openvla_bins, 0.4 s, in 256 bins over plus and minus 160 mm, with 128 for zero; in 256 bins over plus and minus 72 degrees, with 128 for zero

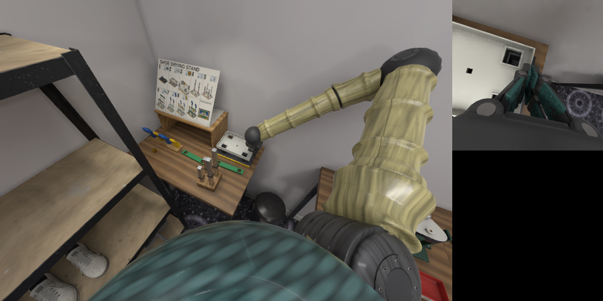R 172 -14 912, 19 23 95, 89 37 -27, 2. Base. Head -25 48. Camera 755, 0 -67 -74

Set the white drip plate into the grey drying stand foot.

127 143 145 128 128 127 0 128 128 128 128 128
